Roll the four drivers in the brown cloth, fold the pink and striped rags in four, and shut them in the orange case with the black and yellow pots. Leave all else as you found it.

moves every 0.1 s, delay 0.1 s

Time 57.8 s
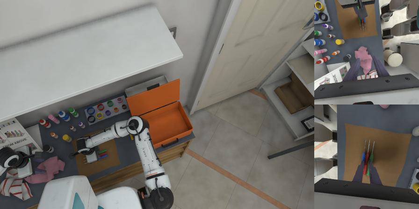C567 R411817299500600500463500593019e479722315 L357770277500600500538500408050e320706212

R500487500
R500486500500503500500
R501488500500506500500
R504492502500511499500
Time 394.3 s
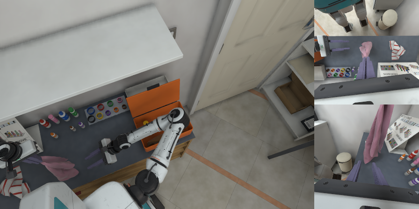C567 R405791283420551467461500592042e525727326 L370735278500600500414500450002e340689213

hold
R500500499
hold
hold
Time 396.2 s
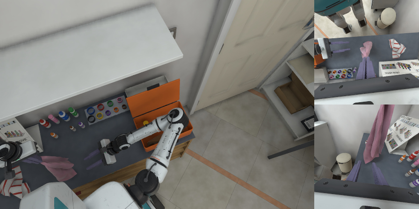C567 R405790282420550466461500592042e525728326 L370735278500600500411500453002e340688213

R491497516501496499494e491495504
R486497519500494499500e491509503
R481495523500491499500e485514505
R479495520500490499494
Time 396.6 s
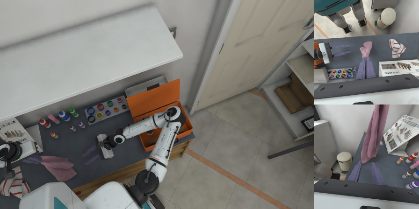C567 R400790289423552462456500590036e521727328 L371735278500600500411500454002e340688213

R479496514501491499500
R479499506501493500500
R479502501500495500500
R479504498500496500500
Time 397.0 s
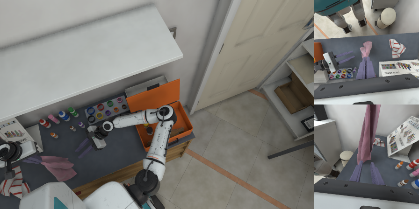C567 R391788295430553452444500583030e511731331 L370735278500600500411500453002e340688213

R479504497500496500500
R481504496501497500497
R484504495501499500497e483501502
R486504494500500500497e485498502
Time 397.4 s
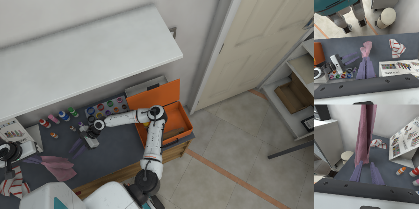C567 R382790294433553448439500579030e500734332 L370735278500600500411500453002e340688213

R488504494
R490504493
R492504491
R495503492
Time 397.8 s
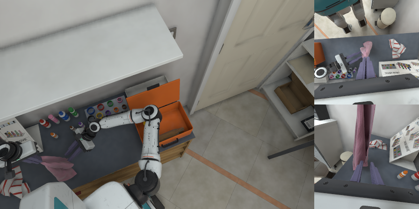C567 R377791291433553448439500579027e494734332 L370735278500600500411500453002e340688213

R497502495
R499501498
hold
hold
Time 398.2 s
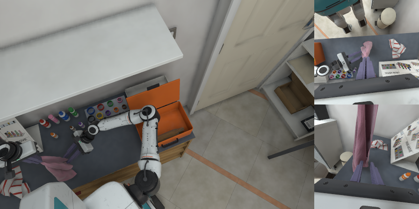C567 R375793288433553448439500579027e492735332 L370735278500600500411500453002e340688213

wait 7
R500500500500500500494
hold
hold
hold
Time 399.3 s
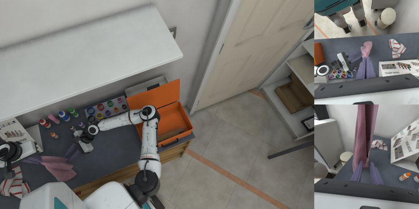C567 R375793288433553448439500579026e492735332 L370735278500600500411500453002e340688213

R500500500500500500494
hold
R500500500500500500495
hold
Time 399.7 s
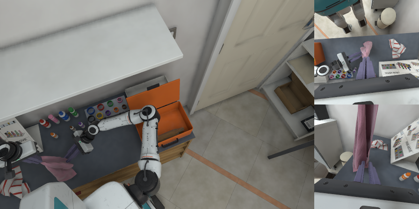C567 R375793288433553448439500579010e492735332 L370735278500600500411500453002e340688213

R500500500500500500497
hold
R500500500500500500497
hold
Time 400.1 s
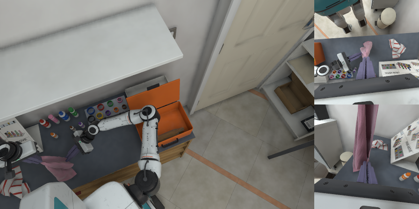C567 R375793288433553448439500579002e492735332 L370735278500600500411500453002e340688213

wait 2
R501499500
R508496502502502498504 L500500500500502500500
R516493506503503496500 L499500500500504500500
R525489508504504494500 L498501500500506500500e500498498
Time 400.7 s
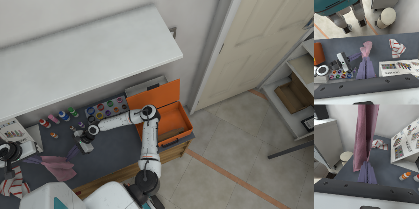C567 R377792289433554449440500580002e493733333 L370735279500600500411500454002e340689213

R530486509505504492500 L497501500500508500500
R530483509506504491500e519461498 L497501500500508500500e500496497
R527482508506504490500 L497501500500508500500
R526482506506504489500 L496502500500508500500
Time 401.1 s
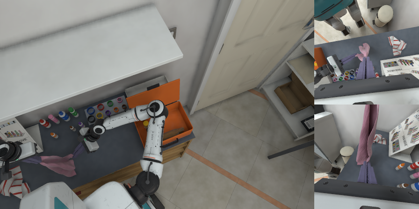C567 R388786293436564458445500584002e502719333 L369735279500600500407500464002e340688212

R525481505506504487500 L495504500500507500500e498501497
R523480504507504487500 L495504499500507500500
R522479502507504487500 L495504499500507500500
R520478502507504487500 L495505499500507500500
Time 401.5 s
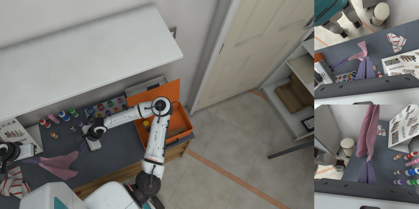C567 R399777295446578469451500587002e507705330 L368737278500600500403500475002e339688211

R518478502506504487500e494470491 L495506499500508500500
R514477501506504487500e489470491 L496506499500508500500
R511477500506503486500e484472492 L496506499500507500500
R510477500506503486500e481473491 L497506499500507500500
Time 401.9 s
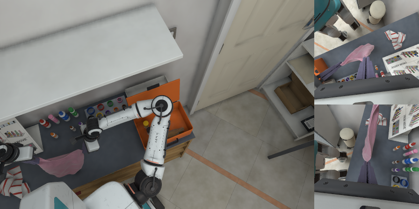C567 R407768296460590481456500590002e506693326 L366739278500600500401500486002e338690211

R509477501506502487500e481474490 L497506499500507500500
R508476501505502487500e480476489 L497506499500507500500
R508475500505502486500e478476487 L497507500500507500500
R507475500506502486500e476477486 L497508500500507500500
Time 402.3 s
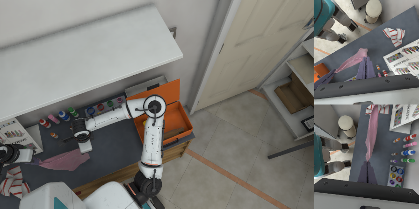C567 R411757296478597490460500591002e498682322 L364742277500600500400500497002e337692210

R506476501506502487500e477479486 L498508499500506500500
R504481501504502490500e481484488 L498506499500505500500
R503487500503502493500 L499504500500504500500
R502494500501501496500 L500502500
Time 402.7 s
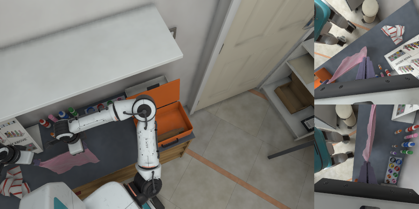C567 R414747297497600499462500593002e488673316 L363745277500600500400500506002e336694209

R500498500
hold
hold
hold
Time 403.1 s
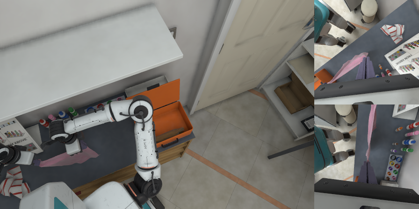C567 R414745297500600500463500593002e486671315 L363745277500600500400500508002e335694209

hold
hold
hold
hold
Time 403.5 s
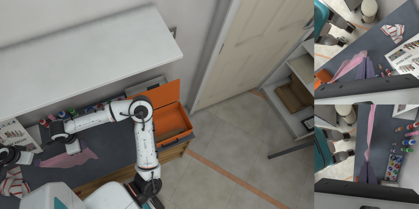C567 R414746297500600500463500593002e486672315 L363745277500600500400500507002e335694209

hold
hold
hold
hold
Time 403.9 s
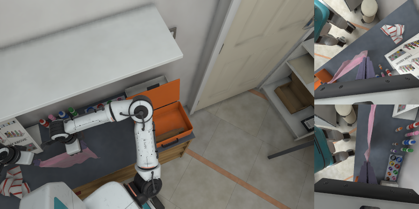C567 R414746297500600500463500593002e487672315 L363745277500600500400500507002e335694209

hold
hold
hold
hold
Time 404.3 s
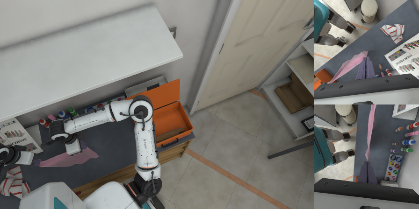C567 R414746297500600500463500593002e487672315 L363745277500600500400500507002e335694209

hold
hold
hold
hold
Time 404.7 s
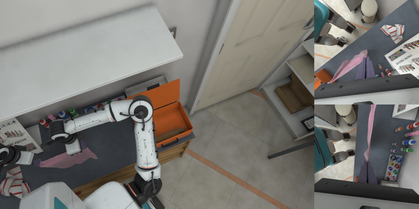C567 R414746297500600500463500593002e487672315 L363745277500600500400500507002e335694209

hold
hold
hold
hold
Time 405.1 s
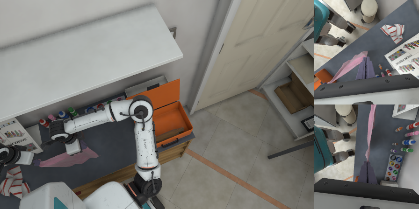C567 R414746297500600500463500593002e487672315 L363745277500600500400500507002e335694209

hold
hold
hold
hold
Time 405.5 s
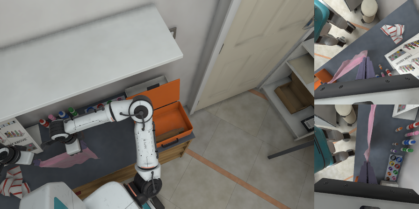C567 R414746297500600500463500593002e487672315 L363745277500600500400500507002e335694209

hold
hold
hold
hold
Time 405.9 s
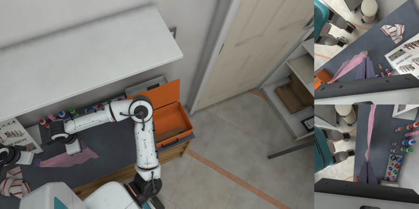C567 R414746297500600500463500593002e487672315 L363745277500600500400500507002e335694209

hold
hold
hold
hold
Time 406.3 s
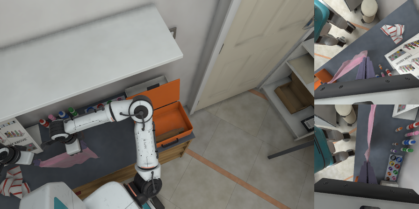C567 R414746297500600500463500593002e487672315 L363745277500600500400500507002e335694209

hold
hold
hold
R507501498 L507502496
R514503496 L514505492
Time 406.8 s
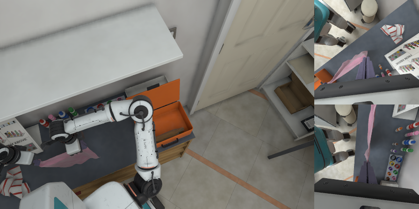C567 R414746297500600500463500593002e487672315 L363745277500600500400500507002e335694209

R520505494 L521507489
R524506493 L525508487
R525507493 L526509487e501497499
R523508494 L524510489
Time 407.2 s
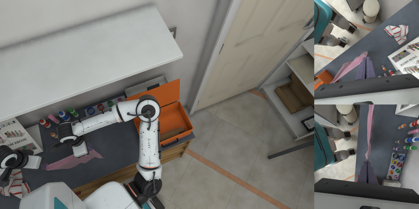C567 R422748294500600500463500593002e494673316 L371748273500600500400500507002e335695209

R521508494e517502499 L521510491
R519508495 L519510493
R518508496 L518509494
R518509497 L518509495
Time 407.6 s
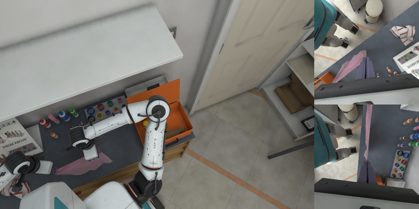C567 R431751292500600500463500593002e502674316 L381753269500600500400500507002e336694210

R515510497 L516510497
R512511498 L512511498
R506512501 L505511501
R501512505 L500512505
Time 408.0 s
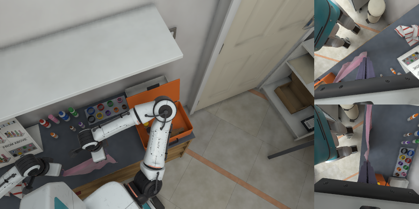C567 R438755291500600500463500593002e507677318 L388757268500600500400500507002e337695213

R497514511 L496515511
R495515516e497505504 L495516516
R494516518 L494516518
R494516519 L494516518
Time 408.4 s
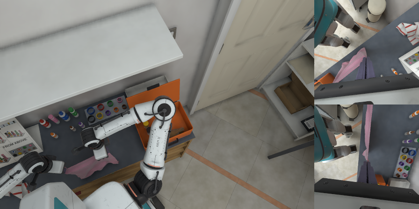C567 R437761295500600499463501593002e507680320 L387763272500600499400500507002e337699216

R494517520 L493517520e504507509
R492518521 L492518521e505507510
R492518522 L492518522e505509511
R492518522 L492518522
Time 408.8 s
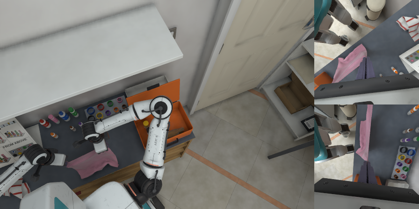C567 R434769304500600499463501593002e504684322 L384770280500600499400500507002e339703220

R492518521 L492519522
R492518521e494518509 L492519521
R492518521e495519509 L492518520
R493518521 L492518520
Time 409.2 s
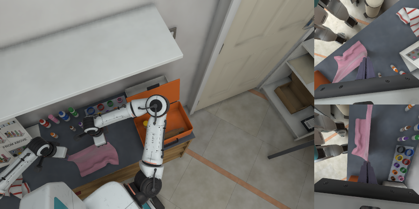C567 R430777313500600499463501593002e501689326 L380779290500600499400500507002e342708226

R492518520 L492518520
R492519520 L492519520
R493519520 L492519520
R493518519 L493518519
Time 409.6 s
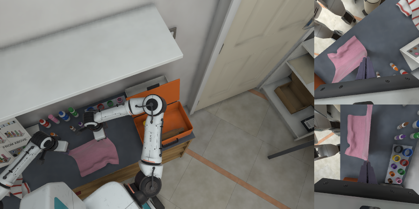C567 R427785322500600500463501593002e498695328 L377787298500600499400501507002e345713231

R494514516e495513505 L495514515
R496509511e498512504 L496509511
R498504505e500507502 L498504506
hold
